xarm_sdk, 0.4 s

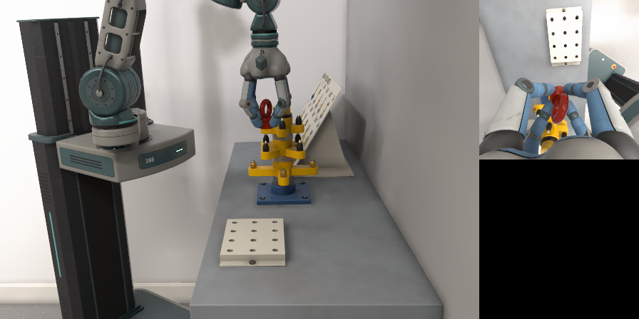R 499 55 249, 0 -1 -100, -96 26 0, 28, tips 0 -24 156, 24 0 157, 0 23 157, -23 0 157. Base. Camera 1111 -841 482, -59 76 -29, 80 60 -4
arm.set_servo_cartesian([498.8, 55.0, 249.0, -179.9, -0.3, -105.2])
arm.set_gripper_position(149)
arm.move_thumb(0.0, -24.2, 156.5)
arm.move_index(24.2, 0.0, 157.2)
arm.move_middle(0.0, 22.9, 156.9)
arm.move_ring(-22.8, 0.0, 156.6)
base.move(0.0, 0.0, 0.0)

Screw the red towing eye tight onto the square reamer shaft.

arm.set_servo_cartesian([466.4, 145.5, 290.5, -180.1, 0.2, -84.9])
arm.set_gripper_position(72)
arm.move_thumb(0.0, -11.9, 151.1)
arm.move_index(2.3, 0.0, 146.3)
arm.move_middle(-1.0, 1.9, 145.9)
arm.move_ring(-3.8, 0.0, 147.7)
